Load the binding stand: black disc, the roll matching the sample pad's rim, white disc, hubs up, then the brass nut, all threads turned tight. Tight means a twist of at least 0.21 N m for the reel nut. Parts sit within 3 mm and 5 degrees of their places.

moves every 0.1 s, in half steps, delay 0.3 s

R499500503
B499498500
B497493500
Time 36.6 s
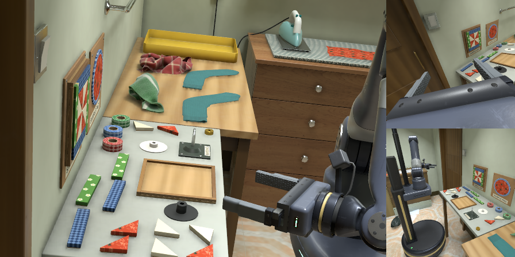C522 R534611468414508550551499586110e592531478

B494486500
B492479500
B489472500
R501498502 B486465500
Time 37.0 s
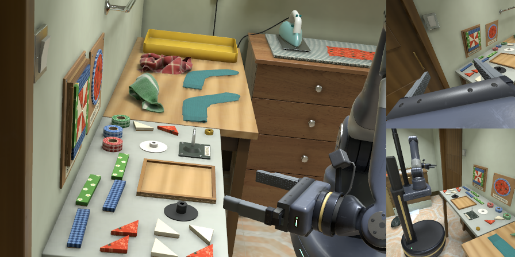C522 R534611469414508550551499586110e593531479

B484460500
B482455500
B480450500
B478445501
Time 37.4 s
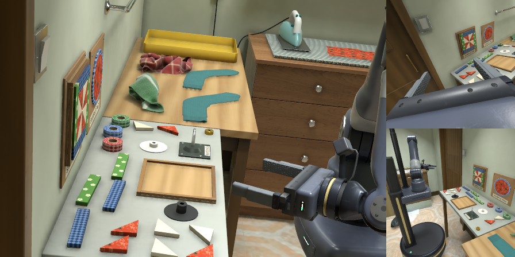C522 R539611484414508551551499586110e597531492

B477442501
B475439500
B474436500
B474436500
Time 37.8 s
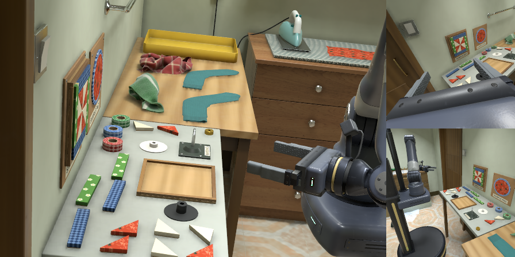C522 R547610507414508550550499586110e605531514

B474435500
B474434500
B474435501
B474437501
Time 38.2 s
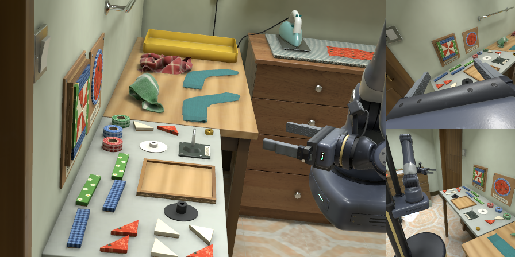C522 R557610535414508550550499586110e614531542

B475439500
B478443500
B479446500
B480451500
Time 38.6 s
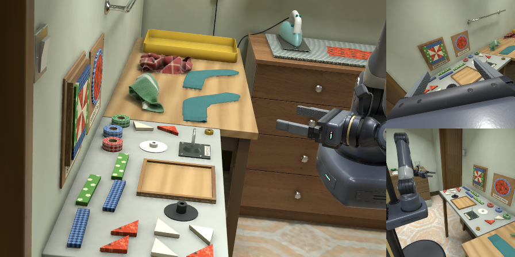C522 R567610561414508550550499586110e625531571

B482456500
B484461500
B487468500
B490474500
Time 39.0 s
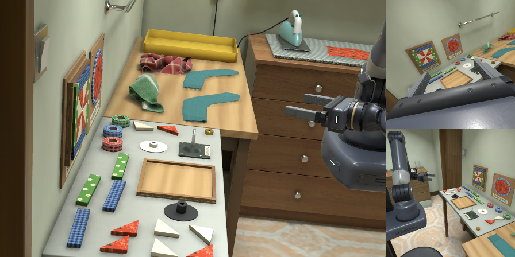C522 R576610588414508550550499586110e633531595

B492480500
B495487500
hold
hold
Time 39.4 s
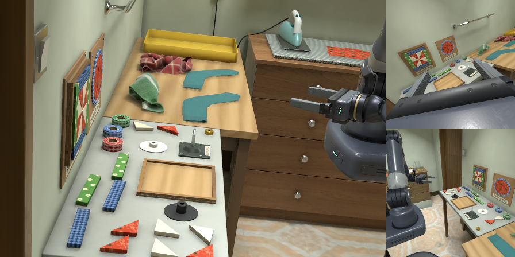C522 R580610602414508550550499586110e638531611

hold
hold
hold
R485500496500500500460
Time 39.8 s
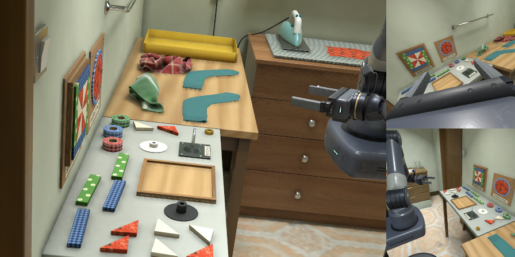C522 R581611603414508550550499586110e639531614

R464504486499498498460
R439520474497494492460
R420534465497488485460
R416548463497482478460
R421556462495476475500
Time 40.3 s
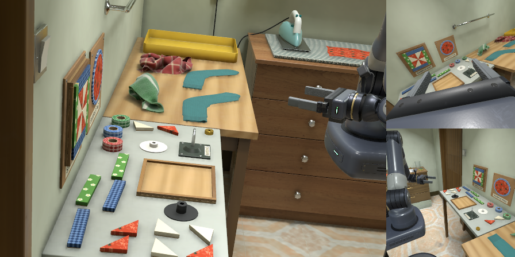C522 R577611602414508550550499587099e637532613

R430558465494474473500
R440556469494474470500
R445556470494474470500
R451556471492474471500
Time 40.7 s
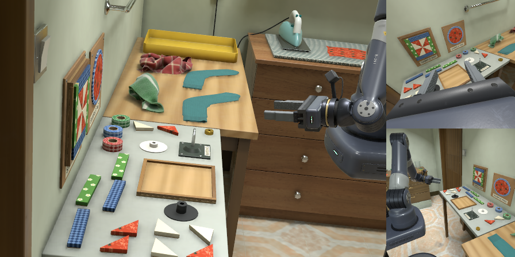C522 R560621594411522539539495592063e628535612

R452556472492476471500
R453556474494476470500
R452558472494474470500
R451558471492474471500
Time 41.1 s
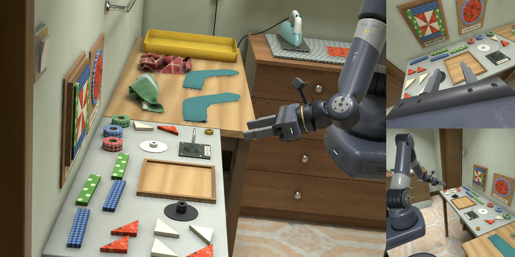C522 R549632587412541523522492597050e621536614

R444564468494476470500
R440568466495476472500
R439564467494480477500
R442556472494486485500
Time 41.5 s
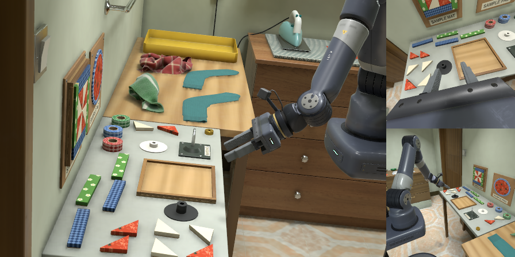C522 R536646580422562503500495600050e611539615

R451546478497492492500
R462534483499496496500
R475520488
R485510493
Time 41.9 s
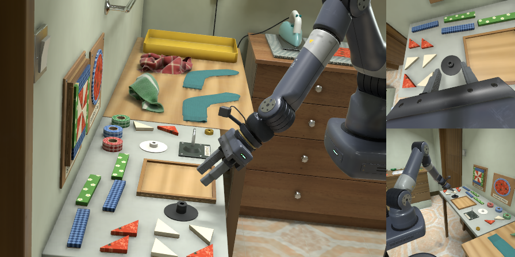C522 R523661573434575490485499599050e598549614

R493504497
hold
hold
hold
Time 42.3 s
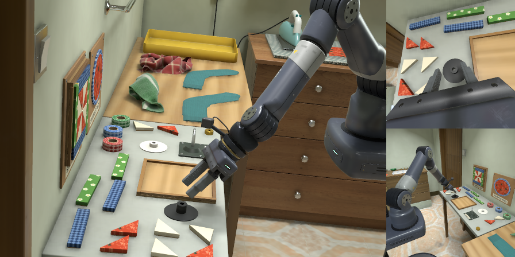C522 R516666570436576489483500599050e593556612

hold
hold
R504496502
hold
R502496503
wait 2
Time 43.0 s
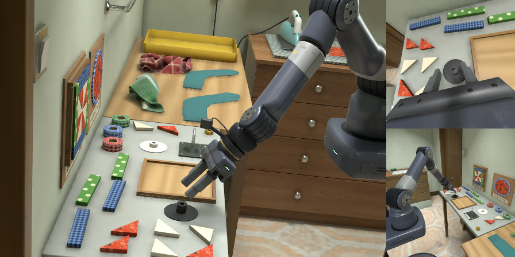C522 R516667569436576489483500599050e593556612

R498510504
R493524505
R491536504
R489542502
R491540501
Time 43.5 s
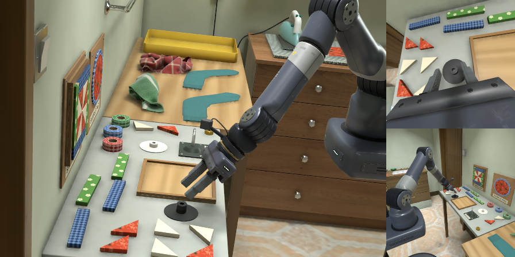C522 R515668570436576489483500599050e593556612

R494530502
R498518501
R501512502
hold
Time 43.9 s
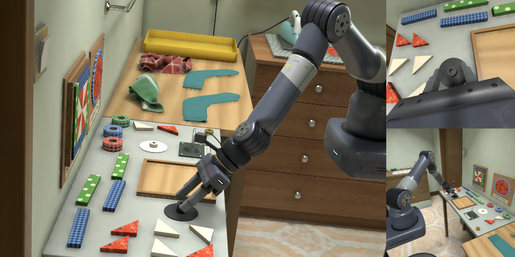C522 R513677570436576489483500599050e589563610

hold
hold
R502498503500500500460
R502498503500500500460
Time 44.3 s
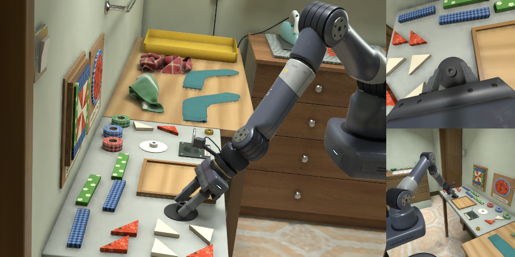C522 R513680570436576489483500599050e588566609

R501498502498500501460
R501498502498500501460
R501498502500500500500
hold
hold
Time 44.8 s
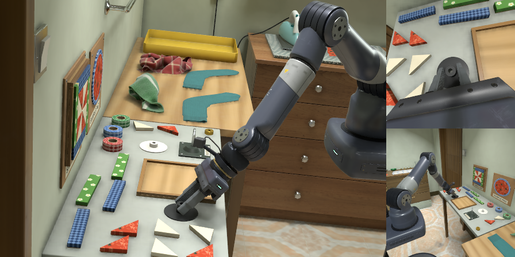C522 R513680570436576489483500599027e588566609

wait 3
R502484503
R502468511
R504454538500504500500
R505448567500508500500
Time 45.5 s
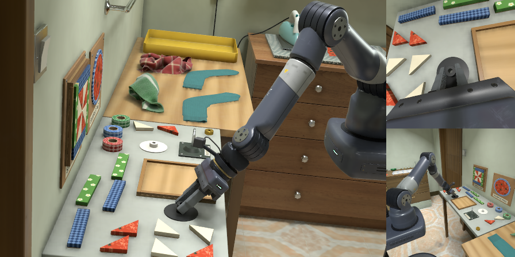C522 R513680570436576489483500599024e588566609

R505452586500512500500
R506462598500516500500
R508472601500520500500
R507476602500524500500
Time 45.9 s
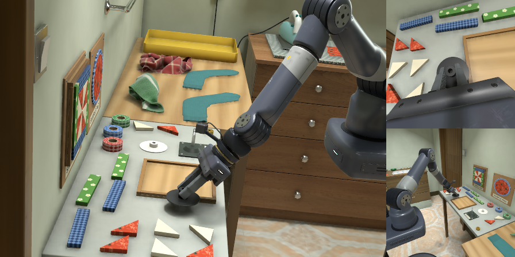C522 R513671577435576491486500599024e590557615

R506478605500526500500
R507480606501528502500
R509482605503528501500
R509484605502530499500
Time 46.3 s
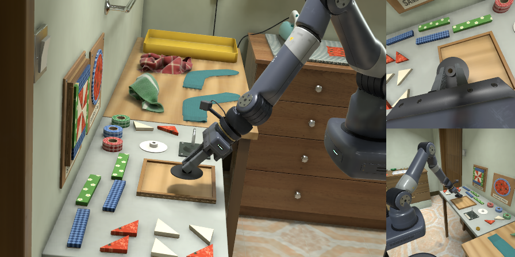C522 R515665596435576498498501600024e591548625

R508484604500528500500
R507486606500526500500
R508488604500524500500
R509490603500520500500
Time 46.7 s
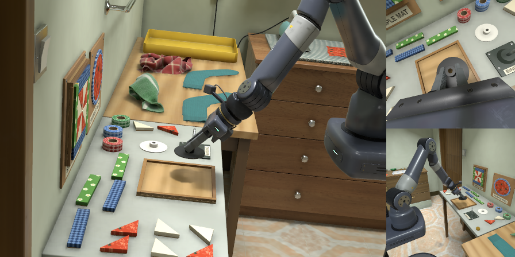C522 R516660622436576514522500598024e592543634

R508490596500516500500
R507494588500512500500
R506496573501508502500
R506498562
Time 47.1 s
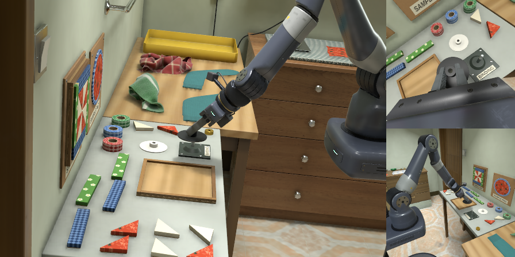C522 R517658645440576525539500592024e592539643

R504502545
R504506534
R502510518
R502510506
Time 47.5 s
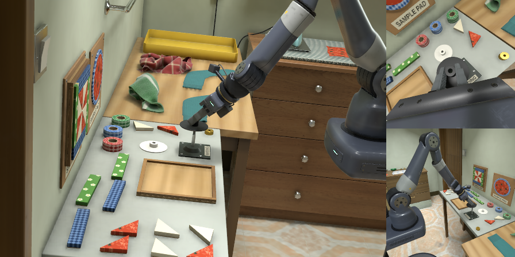C522 R518657661441576529544500590024e592537652

hold
R500500500
hold
hold
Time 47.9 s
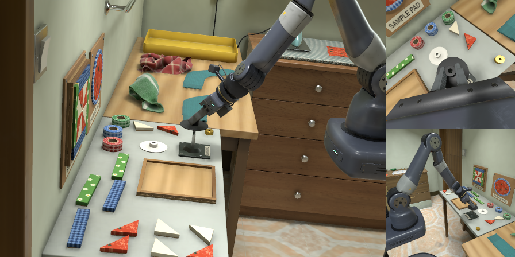C522 R519659666441576529544500590024e590538654

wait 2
R503500498
R507502495
R505502497
R503502501
R503506501
